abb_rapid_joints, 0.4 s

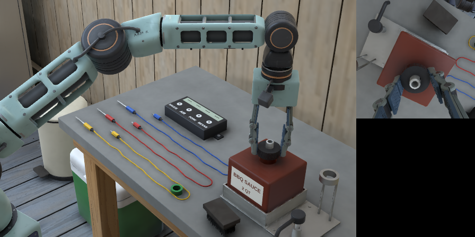R joints 16 60 -65 50 -128 -92 92, 529 -404 160, 1 0 -100, -47 88 0, 50. Torso joints 278. Base. Camera -430 -840 879, 69 50 -53, 58 -81 0
MoveAbsJ [15.8,59.5,-65.0,50.1,-127.8,-92.4,91.9], vmax, fine, tool0;
g_MoveTo 50.3;
Set_torso [278.1];
Set_base [0.0,0.0,0.0];

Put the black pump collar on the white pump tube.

MoveAbsJ [14.8,61.8,-71.2,50.2,-122.8,-94.7,138.1], vmax, fine, tool0;
g_MoveTo 44.6;
Set_base [0.0,0.1,0.0];
